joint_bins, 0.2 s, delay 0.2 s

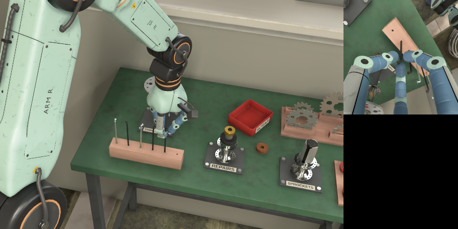R joints 45 17 117 10 39 -144, 284 -296 122, 0 0 -100, -3 100 0, 12, tips 0 -13 146, 11 7 147, -13 7 146. Torso joints 246. Camera -463 -165 872, 72 -14 -68, -15 -99 4

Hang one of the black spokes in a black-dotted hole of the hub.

128 128 128 128 128 128 0 128 130 128 127 128 128 129 127 128 128
